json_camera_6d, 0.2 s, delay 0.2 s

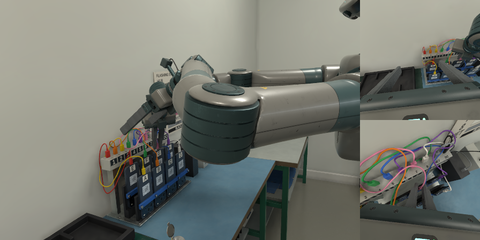R -98 108 1136, -10 80 59, 91 -16 38, 14. L -126 14 826, -66 54 53, 50 -21 84, 128. Base. Camera 566, -5 -98 -21
{"right": {"position": [-0.098, 0.108, 1.136], "rotation": [-0.401, -0.574, 0.714, 0.911, -0.164, 0.379], "gripper": 0.014}, "left": {"position": [-0.126, 0.014, 0.826], "rotation": [-0.566, -0.815, 0.128, 0.498, -0.213, 0.841], "gripper": 0.128}, "base": [0.000, 0.000, 0.000]}

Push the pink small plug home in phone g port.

{"right": {"position": [-0.097, 0.120, 1.138], "rotation": [-0.391, -0.595, 0.702, 0.912, -0.148, 0.382], "gripper": 0.007}, "left": {"position": [-0.126, 0.014, 0.827], "rotation": [-0.566, -0.814, 0.129, 0.498, -0.213, 0.841], "gripper": 0.128}, "base": [0.000, 0.000, 0.000]}
